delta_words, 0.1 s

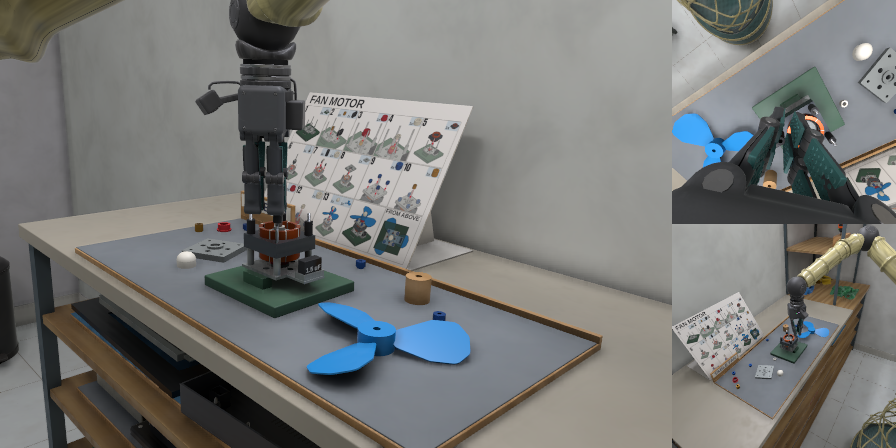R -87 175 781, 0 100 0, 7 0 100, 11. Camera 326, 1 26 97, 100 -3 0

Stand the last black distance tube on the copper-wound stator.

R down 4 tipaway 0 close 3
